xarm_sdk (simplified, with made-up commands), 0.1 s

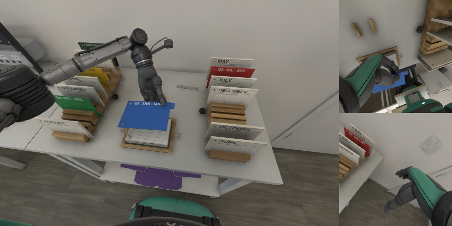R 404 -404 258, 1 1 -100, 100 0 1, 96, tips 15 -12 123, 21 106 124, 4 106 125, -13 107 122, -28 104 102. L 429 79 121, -88 -47 -9, -10 0 100, 0, tips 15 -41 124, 24 -53 125, 6 -53 125, -10 -43 56, -22 -42 51. Base. Head 8 45. Camera 143 11 464, 59 10 -80, 14 -99 -2
right.set_servo_cartesian([404.1, -404.0, 257.8, 179.5, -0.7, 90.3])
right.set_gripper_position(850)
right.move_thumb(15.0, -12.0, 123.1)
right.move_index(21.1, 105.6, 124.2)
right.move_middle(4.0, 106.3, 125.3)
right.move_ring(-12.5, 106.7, 121.6)
right.move_little(-28.1, 104.4, 102.2)
left.set_servo_cartesian([429.0, 79.4, 121.5, 95.1, -2.5, -62.1])
left.set_gripper_position(0)
left.move_thumb(15.0, -40.6, 123.9)
left.move_index(23.8, -53.2, 124.9)
left.move_middle(6.4, -53.3, 125.3)
left.move_ring(-10.1, -42.7, 55.7)
left.move_little(-21.8, -41.6, 51.0)
base.move(0.0, 0.0, 0.0)
head.move(7.9, 45.0)

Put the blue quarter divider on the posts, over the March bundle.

right.set_servo_cartesian([404.0, -403.9, 257.9, 179.4, -0.7, 90.3])
right.move_thumb(14.9, -12.0, 123.1)
left.set_servo_cartesian([428.4, 79.0, 113.1, 95.2, -2.0, -61.1])
left.move_thumb(16.2, -53.2, 119.1)
left.move_index(22.3, -47.6, 122.8)
left.move_middle(5.6, -45.5, 121.4)
left.move_ring(-10.5, -42.1, 56.1)
left.move_little(-21.0, -40.7, 51.9)
base.move(0.2, 0.2, 0.0)
head.move(8.0, 44.9)
